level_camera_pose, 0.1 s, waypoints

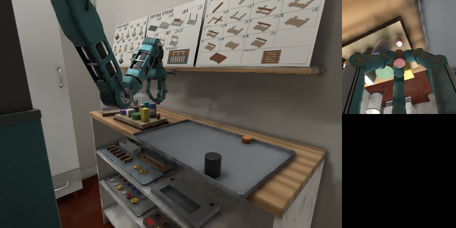R -65 161 896, 0 100 0, -18 0 -98, 12, tips 0 -14 151, 13 8 152, -11 6 151. Camera 287, 0 25 97, 100 1 0
R484540474500600500482500402012t500500500i500500500m500500500

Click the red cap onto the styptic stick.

R484550474500600499481500402023t500527482i466479470m531483474
